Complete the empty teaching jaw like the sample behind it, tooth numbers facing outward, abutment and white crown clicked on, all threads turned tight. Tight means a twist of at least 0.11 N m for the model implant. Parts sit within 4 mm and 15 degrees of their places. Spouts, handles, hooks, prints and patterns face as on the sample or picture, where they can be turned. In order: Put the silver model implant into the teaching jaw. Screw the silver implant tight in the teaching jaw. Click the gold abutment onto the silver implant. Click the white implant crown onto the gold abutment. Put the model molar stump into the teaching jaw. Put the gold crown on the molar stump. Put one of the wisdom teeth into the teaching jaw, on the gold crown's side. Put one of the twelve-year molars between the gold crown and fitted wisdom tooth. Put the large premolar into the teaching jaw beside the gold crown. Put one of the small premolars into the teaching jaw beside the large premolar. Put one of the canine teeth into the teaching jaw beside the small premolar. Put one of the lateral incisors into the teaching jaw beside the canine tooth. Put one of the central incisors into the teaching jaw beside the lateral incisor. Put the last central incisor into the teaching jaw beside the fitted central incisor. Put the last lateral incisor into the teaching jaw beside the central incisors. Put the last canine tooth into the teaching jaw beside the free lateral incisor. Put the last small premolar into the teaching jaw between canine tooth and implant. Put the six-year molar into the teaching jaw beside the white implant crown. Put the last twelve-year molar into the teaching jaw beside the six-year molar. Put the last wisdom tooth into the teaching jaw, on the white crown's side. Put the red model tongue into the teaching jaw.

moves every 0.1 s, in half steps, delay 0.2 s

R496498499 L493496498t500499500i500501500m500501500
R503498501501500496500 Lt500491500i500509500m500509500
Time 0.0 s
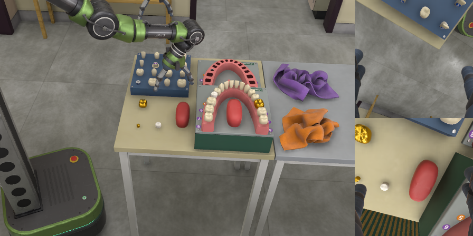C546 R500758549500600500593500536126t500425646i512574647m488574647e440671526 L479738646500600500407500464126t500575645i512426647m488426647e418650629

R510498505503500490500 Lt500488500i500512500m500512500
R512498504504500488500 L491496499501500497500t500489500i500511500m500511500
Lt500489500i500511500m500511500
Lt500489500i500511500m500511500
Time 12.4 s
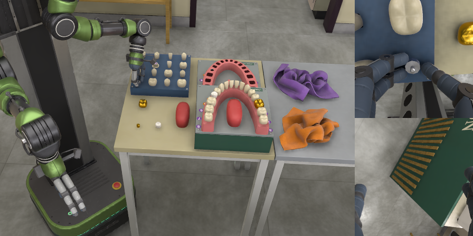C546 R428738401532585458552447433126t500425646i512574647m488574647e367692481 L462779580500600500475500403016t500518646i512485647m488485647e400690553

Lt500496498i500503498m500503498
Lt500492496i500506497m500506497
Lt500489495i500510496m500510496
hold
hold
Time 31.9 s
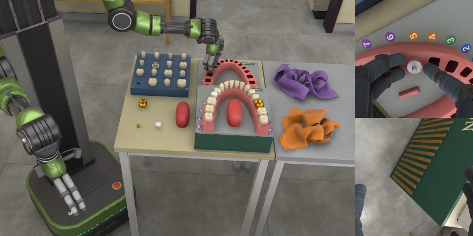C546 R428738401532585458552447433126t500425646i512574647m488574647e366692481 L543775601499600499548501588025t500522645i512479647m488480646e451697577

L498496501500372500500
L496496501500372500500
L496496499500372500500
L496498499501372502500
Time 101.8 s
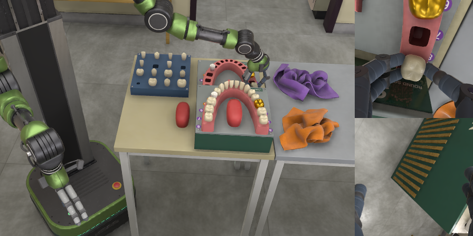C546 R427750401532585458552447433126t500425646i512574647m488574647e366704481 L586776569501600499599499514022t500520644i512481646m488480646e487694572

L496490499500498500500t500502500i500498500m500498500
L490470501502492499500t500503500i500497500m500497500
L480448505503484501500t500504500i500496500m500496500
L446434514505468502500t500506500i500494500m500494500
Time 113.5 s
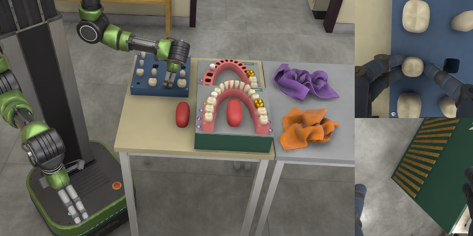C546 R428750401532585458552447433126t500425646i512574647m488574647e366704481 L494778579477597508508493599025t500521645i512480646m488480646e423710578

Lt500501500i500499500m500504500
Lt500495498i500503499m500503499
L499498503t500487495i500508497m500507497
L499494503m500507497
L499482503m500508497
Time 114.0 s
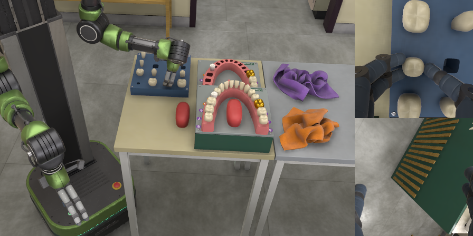C546 R428750401532585458552447433126t500425646i512574647m488574647e366704481 L494778579477597508508493599023t500521645i512481646m488482647e423710578

L498466501t500491497i500509497m500509497
L498440501
L503420503500504500500t500490497
L535414509500516500500
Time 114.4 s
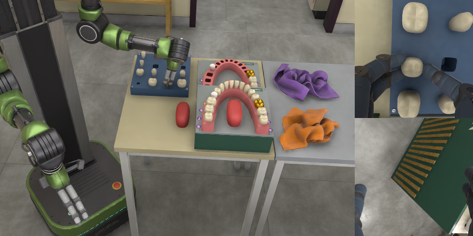C546 R428750401532585458552447433126t500425646i512574647m488574647e366704481 L494775579477597508508493599020t500518644i512481646m488482646e422710578

L571422516500532500500t500489497i500510497m500510497
L611446523500546500500t500487495i500512496m500512496
L634472528500554500500t500486495i500513496m500513496
L646492533500556500500
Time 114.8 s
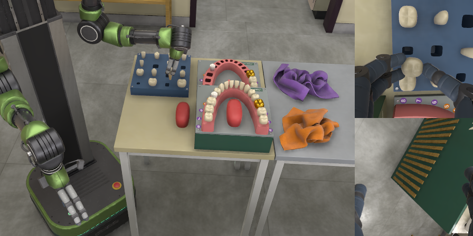C546 R428750401532585458552447433126t500425646i512574647m488574647e366704481 L499761580478597510517494598020t500518644i512481646m488482646e425710577

L648500532500558500500
L648504532501558497500
L648504532501558497500
L648506532501558497500
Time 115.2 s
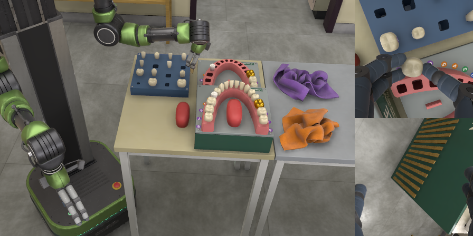C546 R428750401532585458552447433126t500425646i512574647m488574647e366704481 L524758585481597517549494587019t500518644i512482646m488482646e441710574

L650506531499558498500
L650506531499558496500
L648506532499556496500
L635508530499552496500
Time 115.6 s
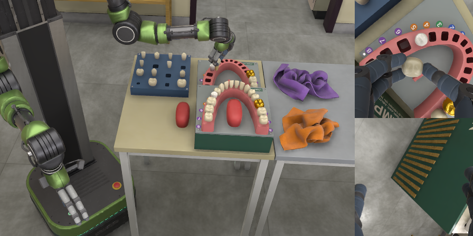C546 R428750401532585458552447433126t500425646i512574647m488574647e366704481 L551759591488597523576494565019t500518644i512482646m488482646e458707573

L617510526499546496500
L582518518499534496500
L547526509499522498500
L520522504
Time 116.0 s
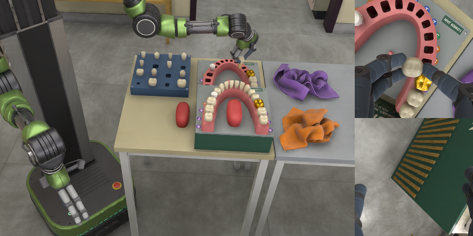C546 R428750402532585458552447433126t500425646i512574647m488574647e366704481 L576761596496597525593494537019t500518644i512482646m488482646e476701576

hold
hold
L496500499499500498500
hold
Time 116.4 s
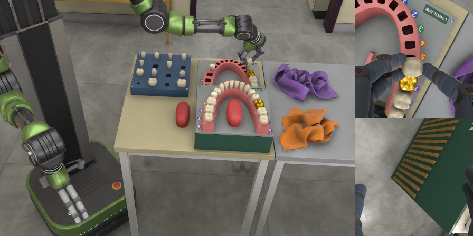C546 R428750402532585458552447433126t500425646i512574647m488574647e366704481 L583764598499597525596494528019t500518644i512482646m488482646e481697577

hold
L497502499498500501500
L497508497
L497514499
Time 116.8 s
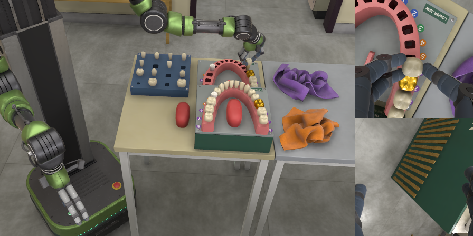C546 R428750402532585458552447433126t500425646i512574647m488574647e366704481 L583765598499597525596493528019t500518644i512482646m488482646e481698577

L496518499
L496524501
L496530501
L498534501
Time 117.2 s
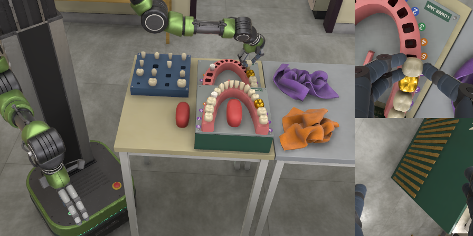C546 R428750402532585458552447433126t500425646i512574647m488574647e366704481 L583767597499597524596494528019t500518644i512482646m488482646e482697577

L498536501
L498534501
L496534499
L496524499
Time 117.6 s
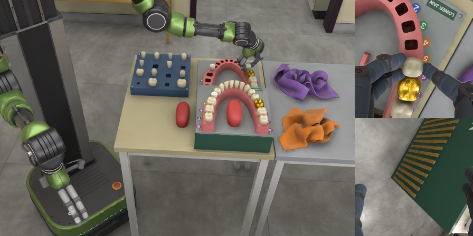C546 R428750402532585458552447433126t500425646i512574647m488574647e366704481 L583773598499597524596494528019t500518644i512482646m488482646e484696577

hold
L494518500499500503500
hold
hold
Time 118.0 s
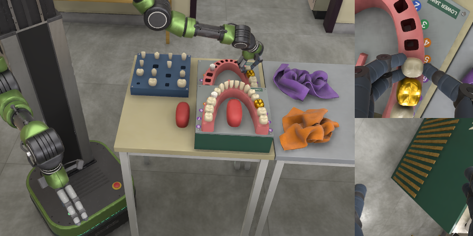C546 R427750401532585458552447433126t500425646i512574647m488574647e366704481 L583775597500597525596493528019t500518644i512482646m488483646e485695577

L494508500t500489496i500509497m500509497
L494500500t500496499i500503499m500503499
L496498501t500501500i500499500m500499500
L496492501t500502500i500498500m500498500
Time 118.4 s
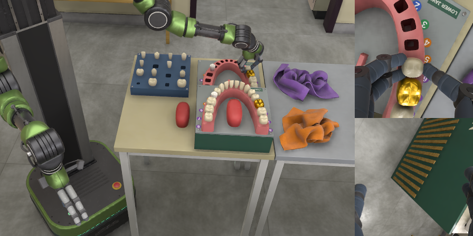C546 R428751401532585458552447433126t500425646i512574647m488574647e367704481 L583775597499597525596494528019t500518644i512482646m488483646e485695577

L492474503500494500500t500503500i500497500m500497500
L480452505500488500500t500504500i500496500m500496500
L450434515500480500500t500505500i500495500m500494500
L412432526498472501500
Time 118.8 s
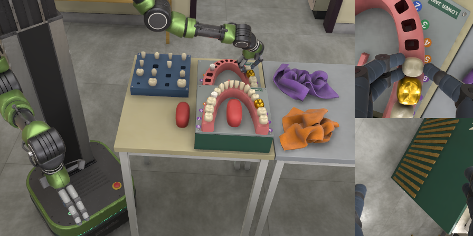C546 R428750402532585458552447433126t500425646i512574647m488574647e366705481 L583774597498597524596495529024t500521645i512480646m488480646e484696577

L379452535499464503500
L360474541499460503500t500501501
L352496544499460504500
L349506545499460504500
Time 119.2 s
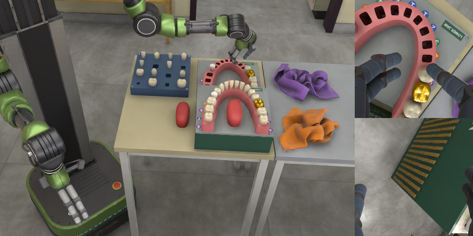C546 R428750401532585458552447433126t500425646i512574647m488574647e366704481 L570763601494597523590495544034t500526645i512475646m488475646e471703577

L350512543499460503500
L349514545499460503500
L349514545499460503500
L349514545499460504500
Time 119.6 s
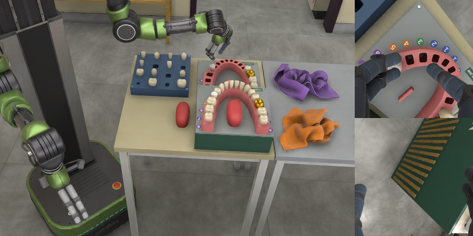C546 R428750402532585458552447433126t500425646i512574647m488574647e366704481 L544764609488597520577497564034t500526646i512475646m488475646e452709577

L350512545499460504500
L350514545499460503500
L350516545499460503500
L352520544499460503500
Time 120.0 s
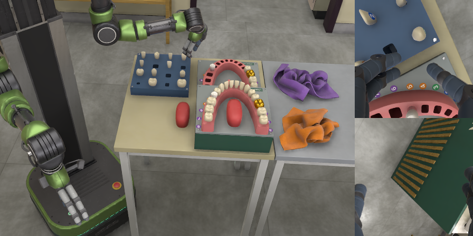C546 R428750401532585458552447433126t500425646i512574647m488574647e366704481 L521766616483597516561498579034t500526646i512475646m488475646e433711575

L366530540499462503500
L384538533501466502500
L421544523501476502500
L456544513501486502500
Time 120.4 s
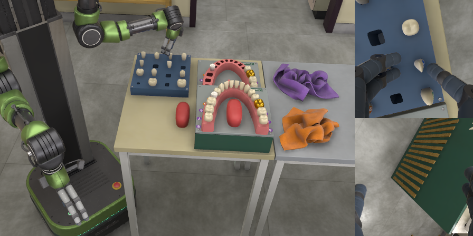C546 R428750401532585458552447433126t500425646i512574647m488574647e366704481 L492770624479597508537500593034t500526646i512475646m488475646e418709569

L483532506
L495516504
hold
L499500503500500500500
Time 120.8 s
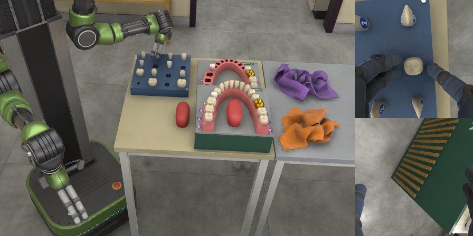C546 R428750401532585458552447433126t500425646i512574647m488574647e367704481 L481777627477597506526500596034t500526646i512475646m488475646e415709565

hold
Lt500496500i500503500m500504500
Lt500495500i500504500
L501502502t500495500m500504501
Lt500495500i500504501m500504501
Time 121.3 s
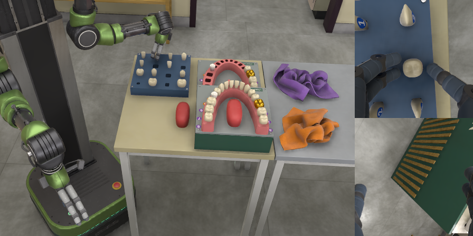C546 R428750401532585458552447433126t500425646i512574647m488574647e367704481 L481778627477597506526500597034t500526646i512475646m488475646e415709565

Lt500495500i500504501m500505500
Lt500495500i500504501m500506500
L498500501t500495500i500506500m500506500
Lt500497499i500503499m500503499
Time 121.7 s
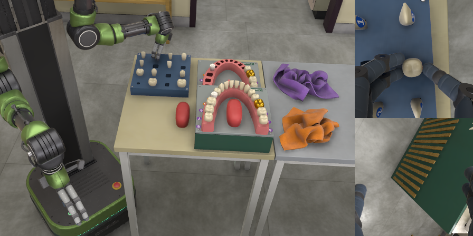C546 R428750401532585458552447433126t500425646i512574647m488574647e366704481 L481778627477597506526500597022t500519646i512480647m488480647e416709565

Lt500491496i500507497m500507497
Lt500484493i500512495m500512495
Lt500483492i500513495m500513495
L498498501t500483493i500514495m500514495
